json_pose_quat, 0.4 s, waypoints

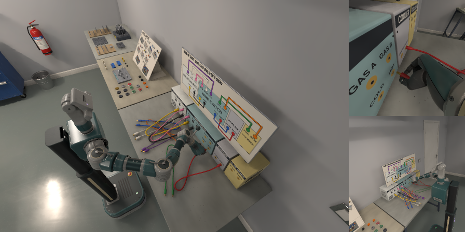R 701 -288 902, 54 0 -84, 0 -100 0, 4, tips 22 32 124, 16 57 125, 6 45 63, -10 44 56, -22 42 51. Base. Camera 222 -699 1979, 32 57 -76, 88 -48 1
{"arm": {"position": [0.701, -0.288, 0.902], "rotation": [0.000, 0.960, 0.000, 0.281], "gripper": 0.004, "thumb": [0.022, 0.032, 0.124], "index": [0.016, 0.057, 0.125], "middle": [0.006, 0.045, 0.063], "ring": [-0.010, 0.044, 0.056], "little": [-0.022, 0.042, 0.051]}, "base": [0.000, 0.000, 0.000]}

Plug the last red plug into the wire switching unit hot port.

{"arm": {"position": [0.702, -0.289, 0.902], "rotation": [-0.001, 0.961, 0.000, 0.277], "gripper": 0.000, "thumb": [0.022, 0.052, 0.117], "index": [0.019, 0.039, 0.118], "ring": [-0.010, 0.043, 0.055], "little": [-0.021, 0.042, 0.051]}}
